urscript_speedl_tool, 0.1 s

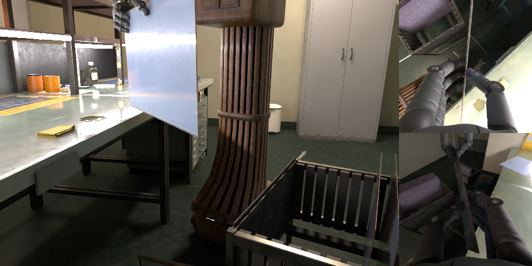R -238 -97 1122, 28 41 -87, -94 -7 -33, 0, tips 0 -8 144, 23 6 147, 0 5 146, -23 4 145. L -139 -116 925, 22 94 -24, -88 9 -46, 0, tips 0 8 144, 23 -6 146, 0 -6 146, -23 -6 146. Camera 1045, 0 24 97, 100 -1 0

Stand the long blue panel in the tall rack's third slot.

speedl(in_tool([0.000, 0.000, 0.000, 0.00, 0.00, 0.00]), a=5) # right
rq_move(255) # right
set_thumb([0.000, 0.000, 0.000]) # right
set_index([0.000, 0.000, 0.000]) # right
set_middle([0.000, 0.000, 0.000]) # right
set_ring([0.000, 0.000, 0.000]) # right
speedl(in_tool([0.000, 0.000, 0.000, 0.00, 0.00, 0.00]), a=5) # left
rq_move(255) # left
set_thumb([0.000, 0.000, 0.000]) # left
set_index([0.000, 0.000, 0.000]) # left
set_middle([0.000, 0.000, 0.000]) # left
set_ring([0.000, 0.000, 0.000]) # left
